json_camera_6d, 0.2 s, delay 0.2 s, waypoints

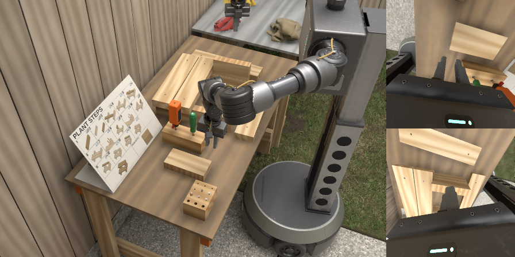R 203 -479 1955, 0 71 70, 100 -4 4, 0. L 73 62 1643, 0 71 70, -92 -28 29, 22. Base. Camera 1338, 0 -72 -70
{"right": {"position": [0.203, -0.479, 1.955], "rotation": [-0.057, -0.699, 0.713, 0.998, -0.037, 0.044], "gripper": 0.000}, "left": {"position": [0.073, 0.062, 1.643], "rotation": [-0.402, 0.639, -0.655, -0.916, -0.283, 0.285], "gripper": 0.022}, "base": [0.000, 0.000, 0.000]}

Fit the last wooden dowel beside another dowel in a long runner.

{"right": {"position": [0.203, -0.479, 1.956], "rotation": [-0.057, -0.699, 0.713, 0.998, -0.037, 0.044], "gripper": 0.000}, "left": {"position": [0.049, 0.112, 1.596], "rotation": [-0.402, 0.637, -0.658, -0.915, -0.286, 0.283], "gripper": 0.022}, "base": [0.000, 0.000, 0.000]}
